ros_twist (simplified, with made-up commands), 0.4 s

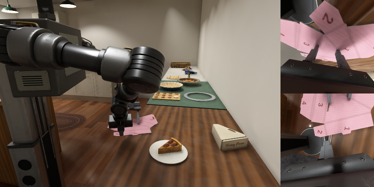R 335 -23 897, -4 42 -91, 100 8 0, 0. L 393 135 878, 3 -51 -86, 100 3 2, 56. Base. Camera 404 -761 1320, 4 96 -28, 100 -5 -2

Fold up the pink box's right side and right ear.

right_twist: {linear: {x: -0.012, y: 0.018, z: -0.065}, angular: {x: 0.00, y: 0.00, z: -0.50}}
right_gripper: {position: 0.000}
left_twist: {linear: {x: 0.000, y: 0.000, z: 0.000}, angular: {x: 0.00, y: 0.00, z: 0.00}}
left_gripper: {position: 0.056}
cmd_vel: {linear: {x: 0.000, y: 0.000}, angular: {z: 0.000}}
